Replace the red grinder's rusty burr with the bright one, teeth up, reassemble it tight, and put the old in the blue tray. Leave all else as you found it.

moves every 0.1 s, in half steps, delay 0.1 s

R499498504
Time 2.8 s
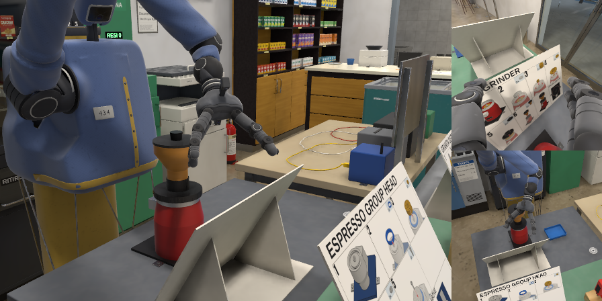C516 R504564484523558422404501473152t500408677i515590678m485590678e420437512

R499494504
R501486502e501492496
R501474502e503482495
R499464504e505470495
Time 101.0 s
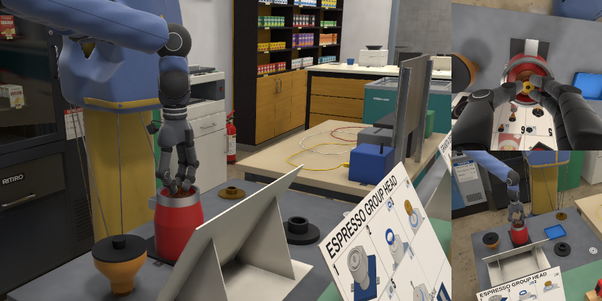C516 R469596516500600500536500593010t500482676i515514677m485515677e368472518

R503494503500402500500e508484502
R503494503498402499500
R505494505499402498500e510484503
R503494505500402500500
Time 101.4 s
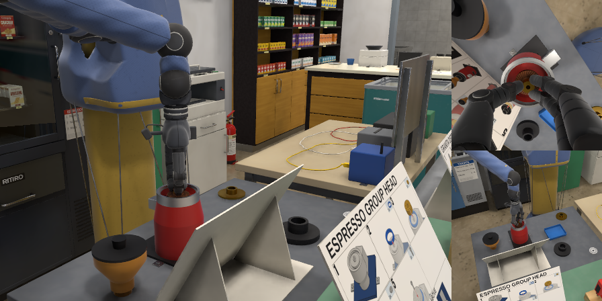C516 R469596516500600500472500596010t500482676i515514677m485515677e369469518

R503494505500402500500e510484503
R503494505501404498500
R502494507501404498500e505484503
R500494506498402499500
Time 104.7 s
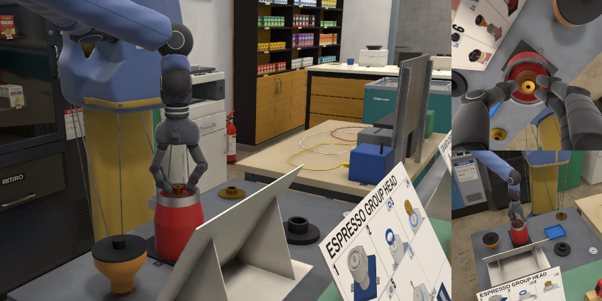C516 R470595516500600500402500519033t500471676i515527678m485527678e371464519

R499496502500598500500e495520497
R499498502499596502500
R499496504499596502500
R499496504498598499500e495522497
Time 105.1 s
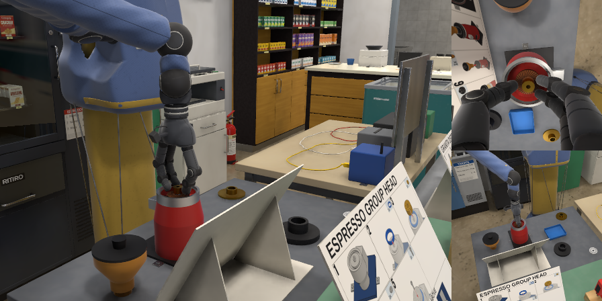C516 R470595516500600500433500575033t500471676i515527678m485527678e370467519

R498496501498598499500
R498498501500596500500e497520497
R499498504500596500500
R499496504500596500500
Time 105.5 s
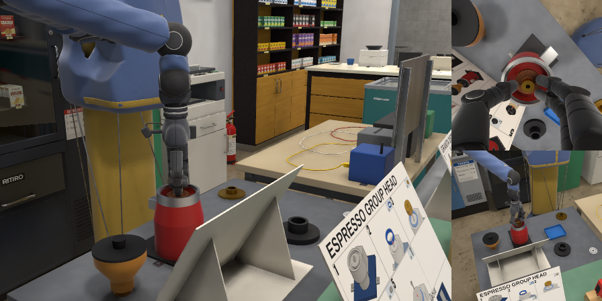C516 R469595516500600500501500600033t500471676i515527678m485527678e368471518

R497498503500596500500e494516498
R499496502500594500500
R501496504499592502500
R498498506499592502500e499518498
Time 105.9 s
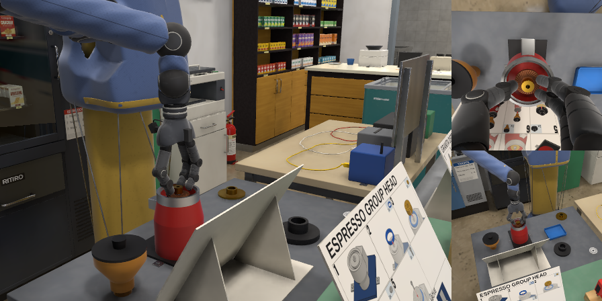C516 R469595516500600500573500568033t500471676i515527678m485527678e367476518

R499498504500594500500
R499496504500594500500e494514498
R500496506500594500500
R500496506500592500500
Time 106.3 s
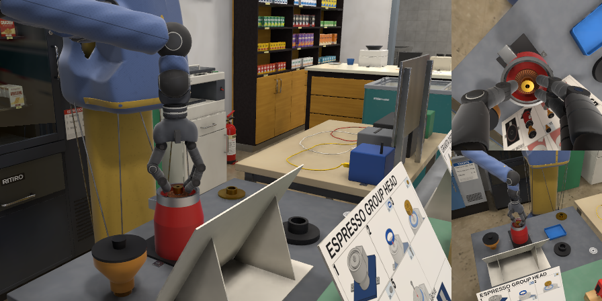C516 R469595516500600500600500504033t500471676i515527678m485527678e366478517

R499498504500592500500e496516499
R501498502500594500500
R501498504500594500500e498514499
R501496504500584500500
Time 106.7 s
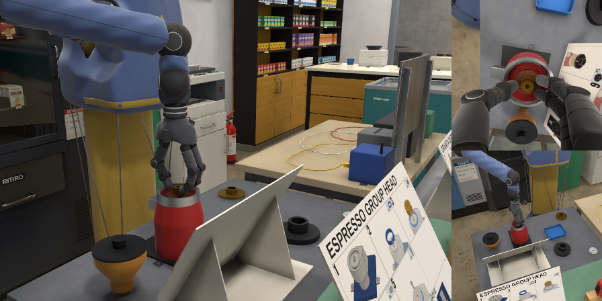C516 R469595517500600500578500437033t500471676i515527678m485527678e365481517

R501494504500550500500
hold
hold
hold
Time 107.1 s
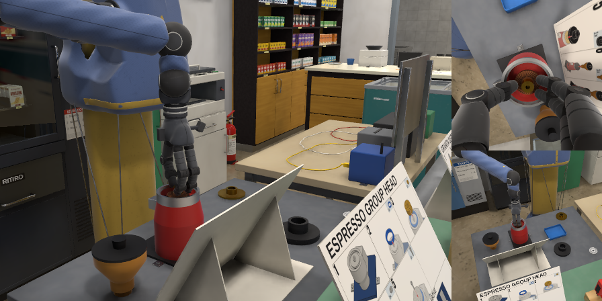C516 R469595517500600500555500416033t500471676i515527678m485527678e365482517

Rt500505500i500495500m500496500e502492501
hold
Rt500505500e504484501
Rt500505500i500495500m500496500
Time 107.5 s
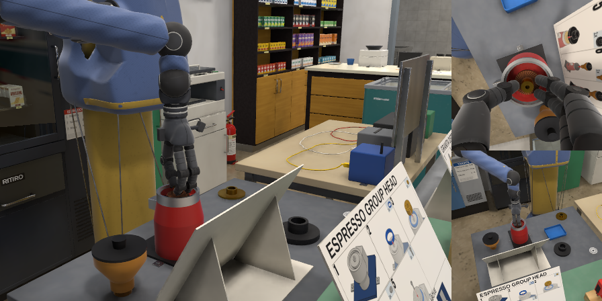C516 R469595517500600500555500417027t500475676i515524678m485525678e365480517

Rt500505500i500495500e502488501
Rt500505500i500495500m500496500
Rt500499500i500495500m500496501
Ri500495500
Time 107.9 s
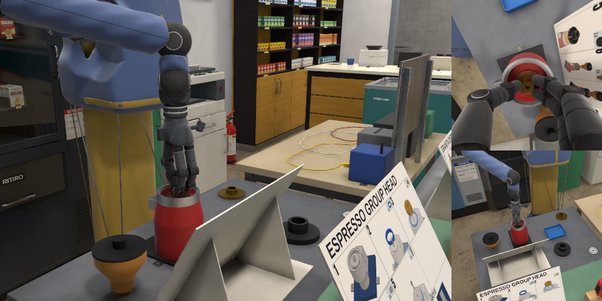C516 R469595517500600500555500417017t500479677i515518678m485520678e366477517

Ri500495500m500496500
Ri500501500m500494500
Rt500508497i500494498m500494498
R499498504499494502500t500524489i500482492m500483492
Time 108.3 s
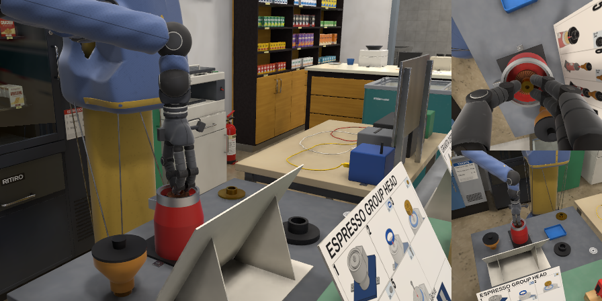C516 R469595517500600500555500417015t500478676i515516678m485517679e366477517

R499498502500462500500t500532484i500475488m500476488
R499496502500426500500t500530485
R498494501498408499500t500531484i500475488m500477489e504492501
R500494500498406499500t500535481i500472486m500474487
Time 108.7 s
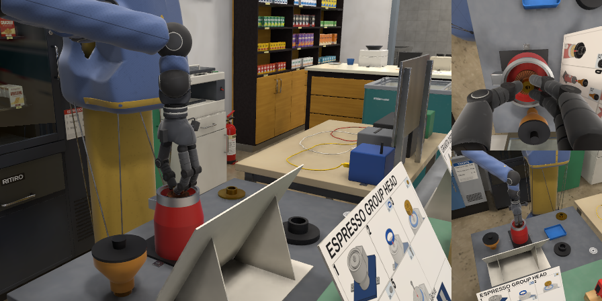C516 R469595517500600500582500443011t500481675i515514677m485515677e366477517

R500494500500408500500t500538478i500469484m500470485e506486502
R500494500500406500500t500540476i500468483m500469484
R502494501500406500500t500539476e506486502
R502494501500406500500i500467482
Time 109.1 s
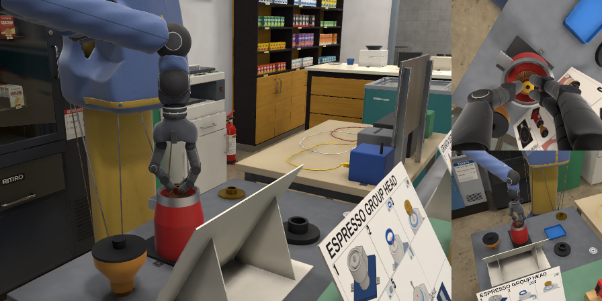C516 R468595516500600500599500510010t500482675i515514677m485515677e367474518

R502494501500406500500e508484502
R502494501500408500500
R504494501500410500500
R504494501498412499500
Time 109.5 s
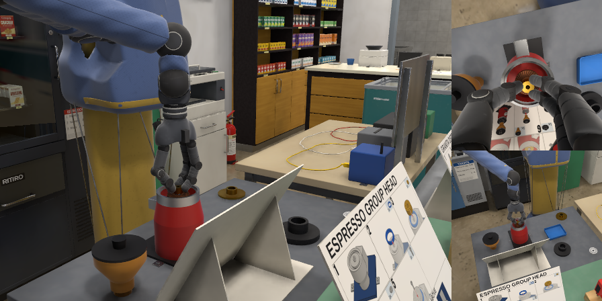C516 R469595516500600500569500572010t500482675i515514677m485515677e368470518

R504494501498412499500
R503494503500408500500
R503494503500404500500
R503494503500402500500e508486502
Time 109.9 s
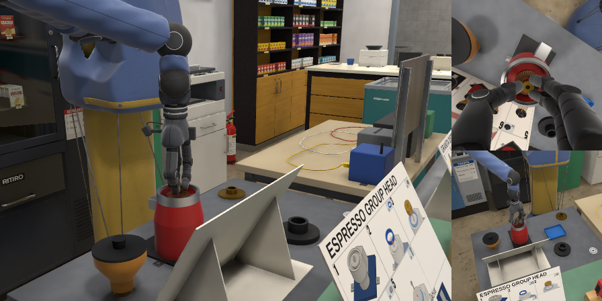C516 R469595516500600500507500600010t500482675i515514677m485515677e369469519

R503494503499402498500
R503494505499402498500e505482503
R503494505500404500500
R503494505500404500500
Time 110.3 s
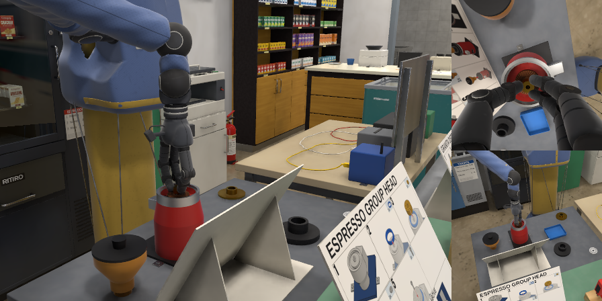C516 R469595516500600500431500573010t500482675i515514677m485515677e372464519

R503492505501402498500e507482504
R502492507501402498500e509478505
R502494507498402499500e507480504
R500492506498402499500
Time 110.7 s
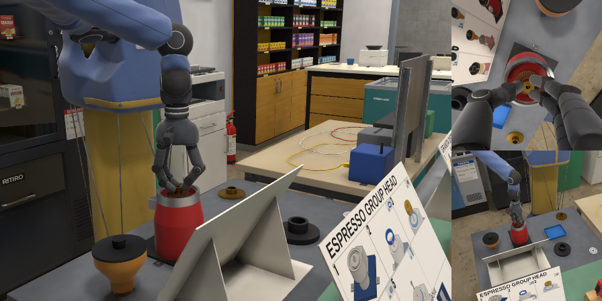C516 R470595516500600500401500516010t500482675i515514677m485515677e373460520

R500492506500404500500
R501494504501404498500e509482505
R499498504501402498500
R499496504500402500500
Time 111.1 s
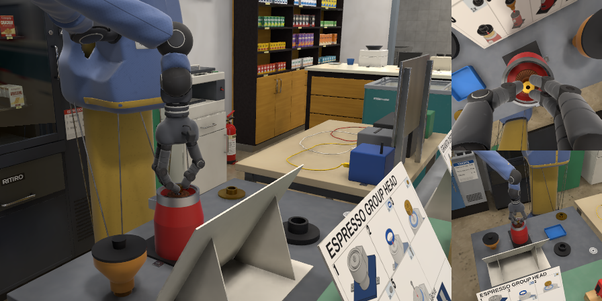C516 R470595516500600500416500446010t500482675i515514677m485515677e375455521

R497496503500404500500e512478508
R499494504500426500500
R499488504500464500500e496506499
R499488504e487516494
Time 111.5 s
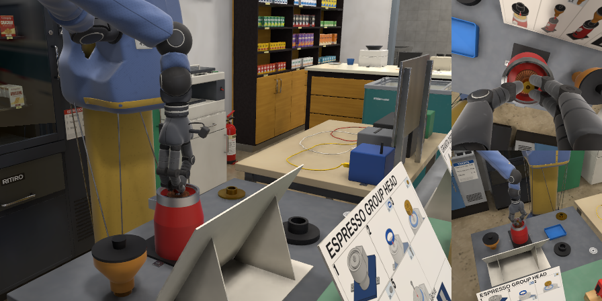C516 R470594517500600500463500407010t500482675i515514677m485515677e377451523

Rt500536480i500468483m500470485e495510497
Rt500531483i500472485m500474487
Rt500527487i500475488m500478490
hold
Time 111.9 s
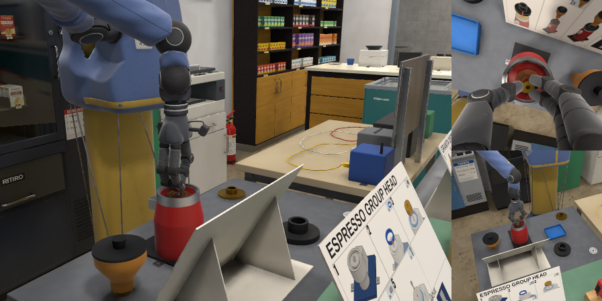C516 R469594517500600500463500407010t500482675i515514677m485515677e376452523

R501492502e497510497
R499488502e491516495
R500478508e485518494
R501464521500504500500t500531484i500472486m500475488e479520494
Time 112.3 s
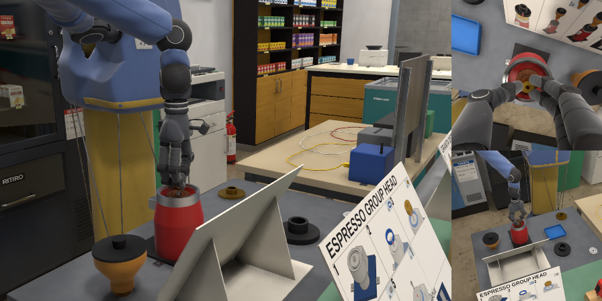C516 R470591517500600500463500407010t500481675i515514677m485515677e374453522

R501464550500506500500t500535481i500469484m500472486e479530492
R502480585500508500500t500539477i500467481m500469483e493526494
R503498611500510500500
R506514622499510502500t500538477
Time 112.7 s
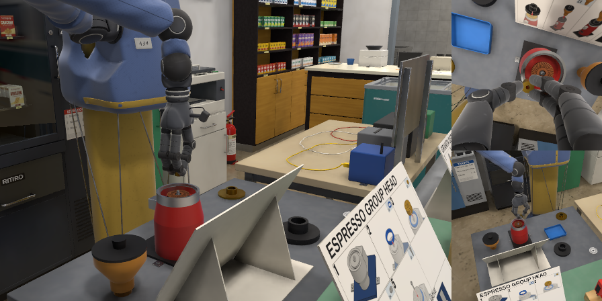C516 R470587533501600499458500409010t500482675i515514677m485515677e372457521

R505536618501510502500
R503560604502512501500
R501580589502512499500e548548490
R500594577502510499500e554556492
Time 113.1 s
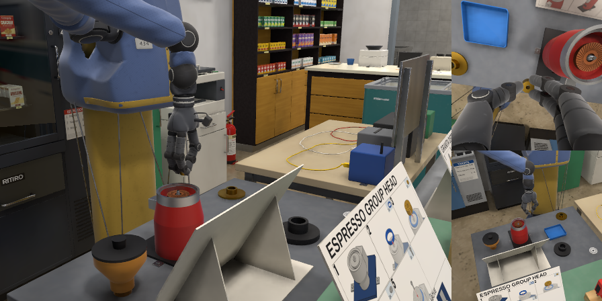C516 R471598554499600499451499413010t500482675i515514677m485515677e380461520

R502600571502510499500
R502602569501510498500
R500598560500508500500
R500592548500508500500e542570497
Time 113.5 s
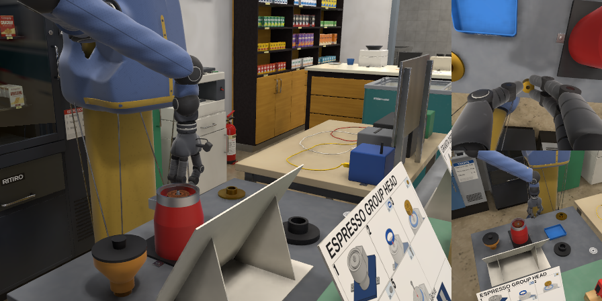C516 R471623570499600500444499417010t500482675i515514677m485515677e398479518

R500576531501508498500e519568497
R500554516e491570495
R498536506e481560495
R498522501t500536479i500468482m500470484e485536496
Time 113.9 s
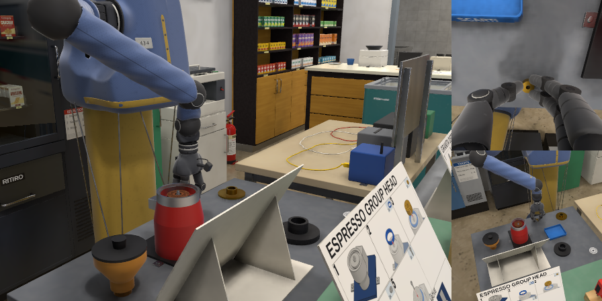C516 R471637574499600500441500419010t500482675i515514677m485515677e400493518

R502510501t500531484i500471485m500474487e495516497
R501506504t500528486i500474487m500476489
Rt500532483i500471485m500473487
Rt500536480i500468483m500470485
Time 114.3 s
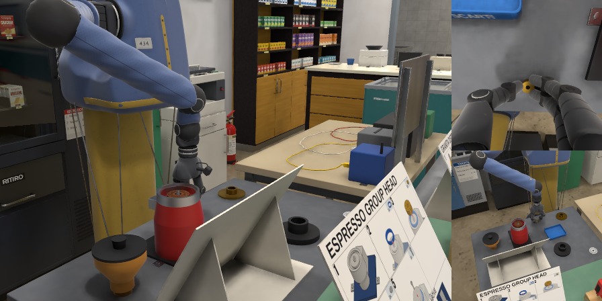C516 R471638574500600500441500419010t500482675i515514677m485515677e400494518

Rt500538478i500467482m500469484
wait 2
R499498502t500520491i500482492m500483493
R499496502t500499500i500499500m500499500
Rt500499500i500501500m500501500
R501496502t500498500i500502500m500503500
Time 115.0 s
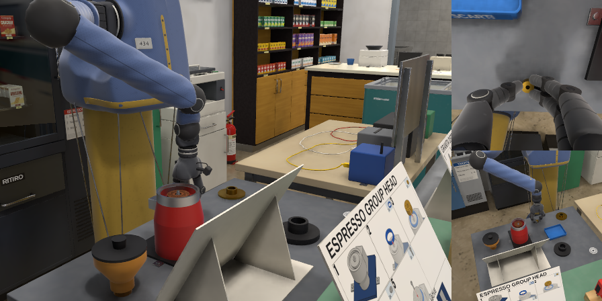C516 R471638574500600500441500419013t500479676i515515677m485516678e400494518

Rt500498500i500503500m500503500
R499494502t500493500i500510500m500510500
Rt500486500i500517500m500516500
R499494502t500490500i500514500m500513500
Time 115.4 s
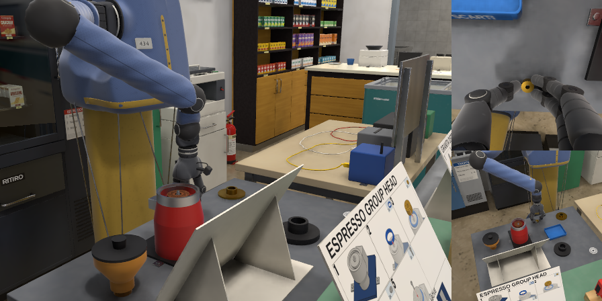C516 R471637574500600500441500419025t500474676i515522678m485523678e399494518

Rt500496500i500507500m500506500
R501496502
hold
hold
R499478502500502500500
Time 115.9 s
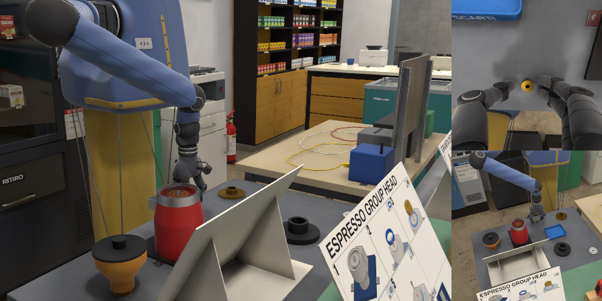C516 R471637574500600500441500419042t500467676i515532678m485532678e399494518

R500454500500504500500
R499428489498510499500
R498410477499518502500e467444499
R500400463499520502500e451434497
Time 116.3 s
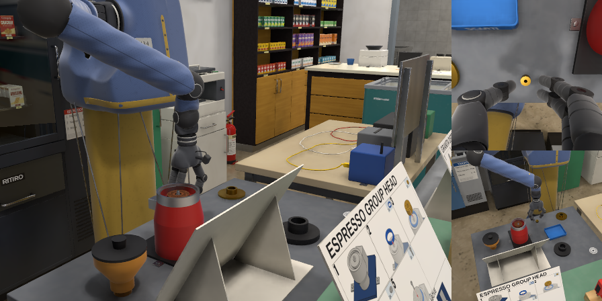C516 R471626572501600500437500423042t500467676i515532678m485532678e396488517

R500396452500522500500e446436502
R498396446499522502500e443438503
R499398442499522502500e447444506
R500404432499522502500
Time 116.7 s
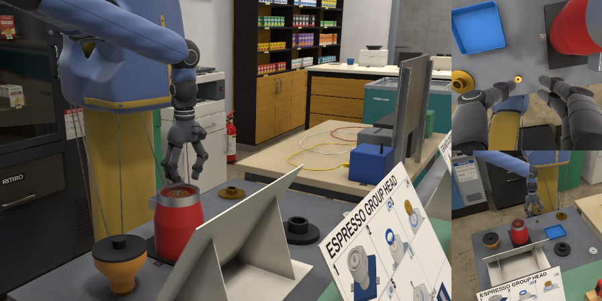C516 R471601559501600500423500436042t500467676i515532678m485532678e382471518

R499416421499524502500
R498442406499524502500
R498462394499522502500
R497478387499522502500e468494502
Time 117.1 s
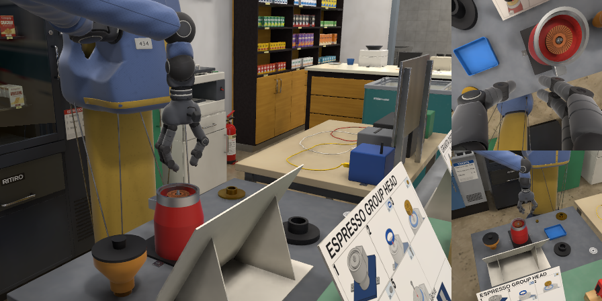C516 R470587538500600500413500450042t500467676i515532678m485532678e371465519

R497490389500524500500e479502501
R497514410498522499500e490516497
R497536433498522501500
R499542465498516501500
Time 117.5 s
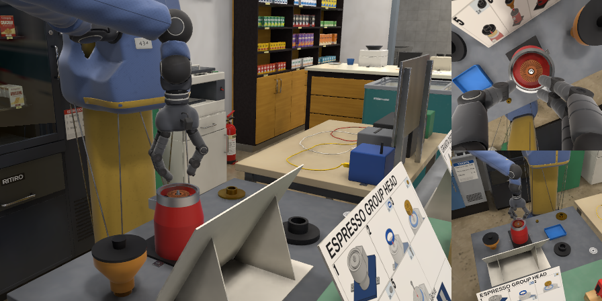C516 R469589520500600501407500464042t500467676i515532678m485532678e368466519

R501534490496508499500
R499526504
R498518506
R501508504
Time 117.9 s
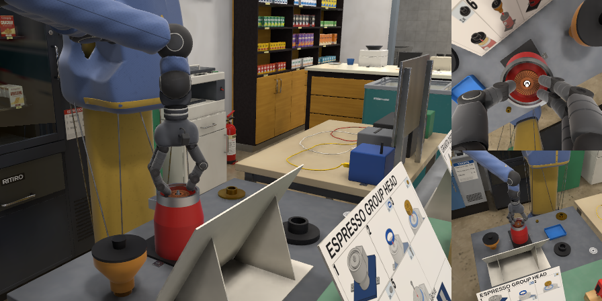C516 R469597516500600500405500469042t500467676i515532678m485532678e369471518

hold
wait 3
Rt500504500i500496500m500496500
R499496504
Rt500503501i500496501m500496501
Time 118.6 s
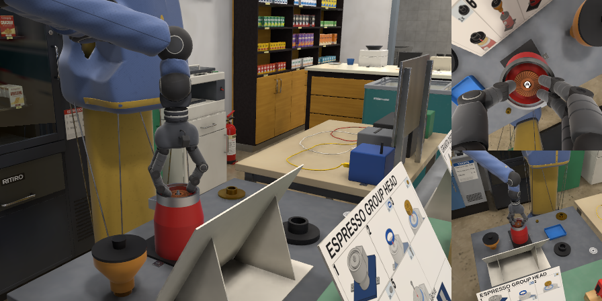C516 R469597516500600500405500469040t500468676i515531678m485531678e369471518

Rt500503500i500501500m500496500
Rt500504501m500501500
Rt500504501m500501500
Rt500504500
Rt500506500
Rt500506500
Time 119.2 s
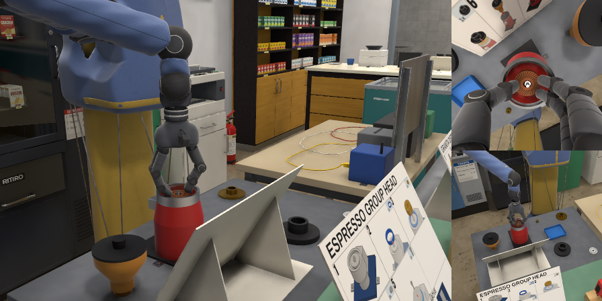C516 R470597516500600500405500469032t500476677i515531678m485530679e369471518

Rt500508497i500494499m500493498
Rt500524488i500481494m500479493
Rt500538478i500468488m500467487
Rt500543474i500465486m500463485
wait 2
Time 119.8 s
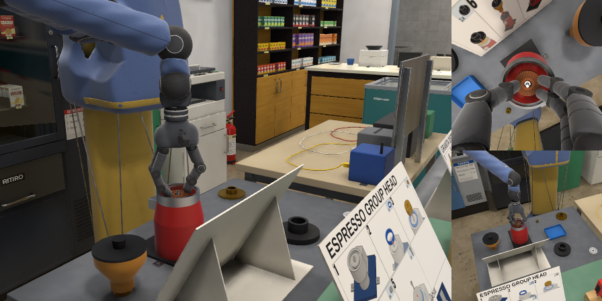C516 R469597516500600500405500469031t500476677i515531678m485530678e369471518

R499494502
R499486502
R499472502
R501460504
R510444515e507476504
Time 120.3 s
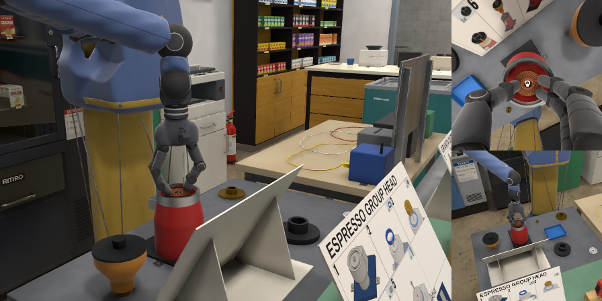C516 R469595516500600500405500469031t500477677i515531678m485530679e368470518

R525440530e521466506
R551460555
R574492578
R582514587
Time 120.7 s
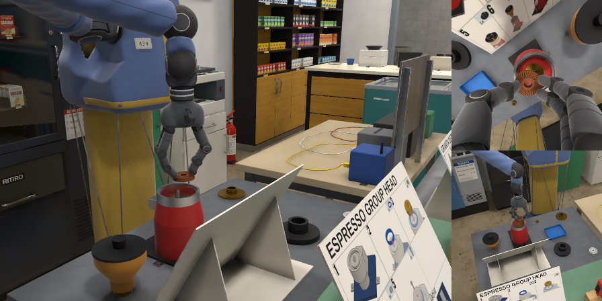C516 R475585523500600500405500469031t500477676i515531678m485530679e373464519

R580524586e596510503
R575534584
R571546581
R566560576
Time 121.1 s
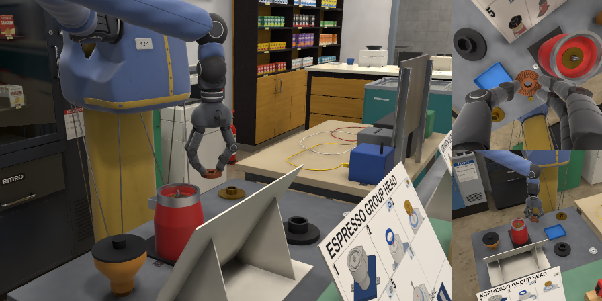C516 R494592543500600500405499469031t500477676i515531678m485530679e400468520

R564568571
R562572569e588550513
R560572568e590550520
R557568565e578552519
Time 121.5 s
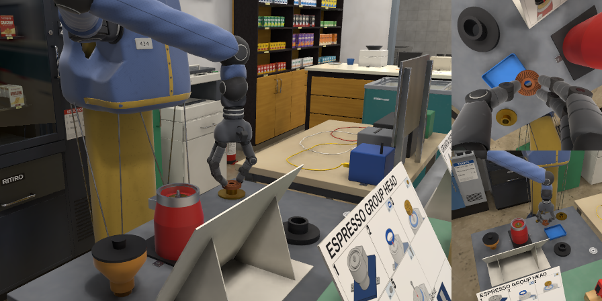C516 R509608558499600500405499469031t500477676i515531678m485530679e421478524

R547562556e567552520
R533546538e544540514
R517534521e525534509
R506514508e508514502
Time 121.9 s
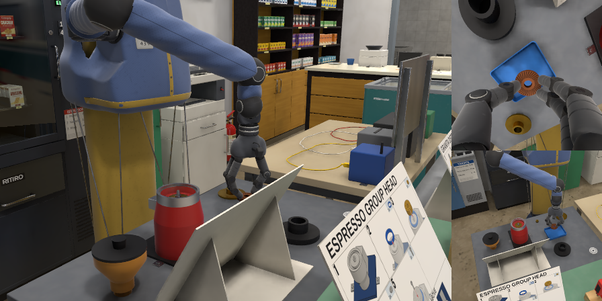C516 R518621568499600500405499469031t500477676i515531678m485530679e432486528

hold
hold
R499498504
hold
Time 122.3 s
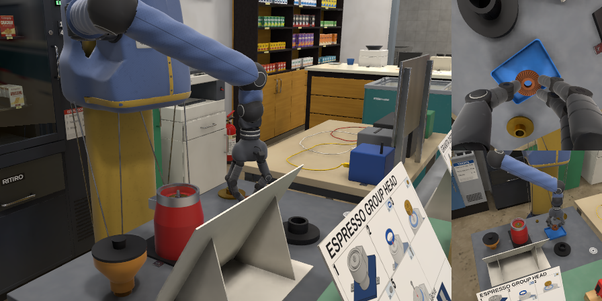C516 R518622569500600500405500469031t500477676i515531678m485531679e432487528

hold
hold
R501518498
R503540497
R503548497
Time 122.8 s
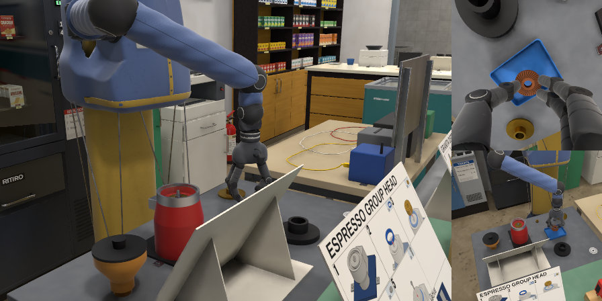C516 R519626568500600500405500469031t500477676i515531678m485531679e432488528

R502542501
R499532502
R499520502
R499508502
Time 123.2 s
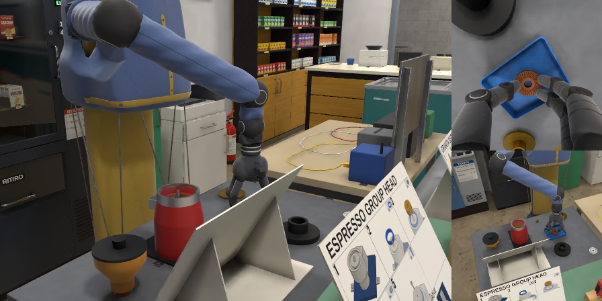C516 R519635567500600500405500469031t500477676i515531678m485531679e434495528

hold
hold
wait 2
R498500501t500538478i500467487m500466486
R499498502t500521490i500480494m500479493
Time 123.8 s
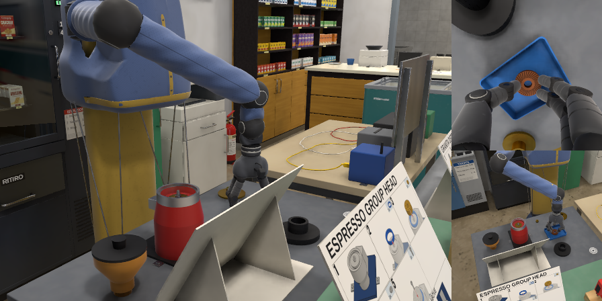C516 R519635567500600500405499469031t500477676i515531678m485531679e435495528

R499496502t500498499i500495499m500495498
R499494504t500490500i500501500m500502499
R499492504t500489500i500502500
R499490502
